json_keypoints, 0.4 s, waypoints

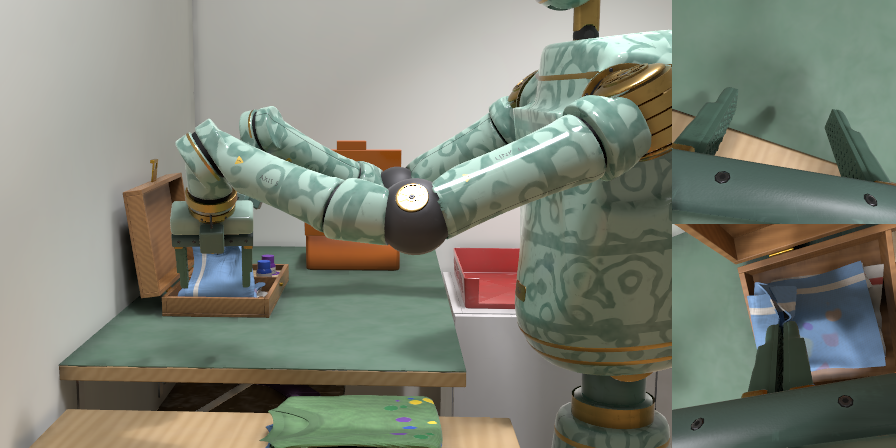R 636 -223 122, 38 10 -92, -9 -99 -15, 2. L 613 73 119, 3 -46 -89, -100 -5 0, 77. Base. Camera 475 1378 399, -3 -99 -15, -100 3 0
{"right": {"points": [590.9, -235.5, 232.6, 637.3, -212.0, 123.8, 635.3, -234.1, 120.5]}, "left": {"points": [609.4, 128.1, 226.0, 564.2, 70.7, 119.1, 661.1, 76.1, 119.4]}, "base": [0.0, 0.0, 0.000]}

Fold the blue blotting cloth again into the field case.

{"right": {"points": [584.9, -299.2, 193.3, 632.5, -263.1, 88.6, 630.5, -285.8, 82.5]}, "left": {"points": [609.8, 127.1, 225.9, 564.7, 70.7, 118.5, 661.6, 76.0, 118.9]}, "base": [0.0, -0.1, 0.000]}
